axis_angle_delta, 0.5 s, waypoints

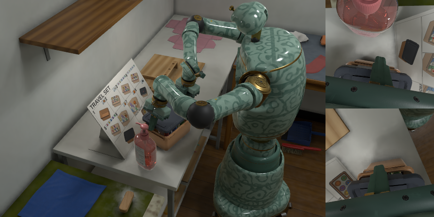R 390 98 911, 9 -6 -99, -88 47 -11, 0. L 505 314 918, 24 22 -95, 88 -47 11, 0. Base. Camera 210 1353 1898, 18 -76 -63, -98 -21 -2

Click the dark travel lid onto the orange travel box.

right position: 0.3 0.5 -1.4; rotation: 0.63 -0.25 0.74 0.8; gripper: 0.1
left position: -0.3 -0.5 -1.6; rotation: -0.68 0.63 -0.36 0.9
base: 0.0 0.0 0.0
